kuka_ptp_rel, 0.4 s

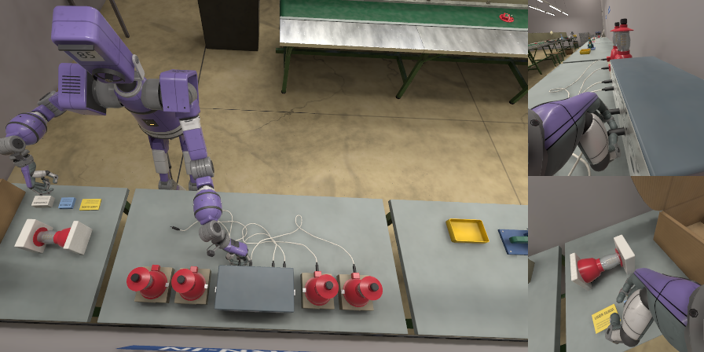R joints -11 52 40 119 77 -80 56, 340 -370 173, -2 70 -72, 74 -47 -48, 11, tips 17 28 106, 17 66 108, 6 43 74, -10 40 66. L joints 55 11 9 60 -31 -68 99, 622 440 52, 49 3 -87, 12 -99 3, 0, tips 13 -37 105, 18 -57 109, 7 -45 63, -10 -43 56. Torso joints 478. Base. Camera 833 515 1254, -48 1 -88, -3 100 3

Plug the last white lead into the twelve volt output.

R: PTP_REL {A1 -0.31, A2 -0.31, A3 0.45, A4 0.19, A5 0.04, A6 -0.12, A7 -0.22}
R: GRIP(11.6)
L: PTP_REL {A1 -3.73, A2 1.64, A3 -0.56, A4 5.57, A5 4.93, A6 0.34, A7 -4.57}
L: GRIP(0.2)
SET_base({forward 0.4, left 0.1, turn_left -0.05})
